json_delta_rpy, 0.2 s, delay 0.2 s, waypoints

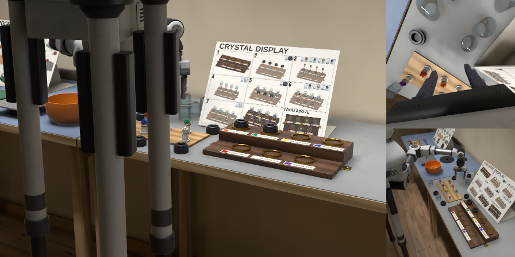R 778 13 899, 0 -1 -100, 57 -82 1, 64. Base. Camera -992 -513 1355, 93 24 -29, 25 -97 0

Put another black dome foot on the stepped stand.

{"arm": {"position": {"x": 23.6, "y": 91.8, "z": -7.5}, "rotation": {"roll": 0.1, "pitch": -0.1, "yaw": 0.0}}, "base": {"forward": 0.1, "left": -0.3, "turn_left": 0.0}}
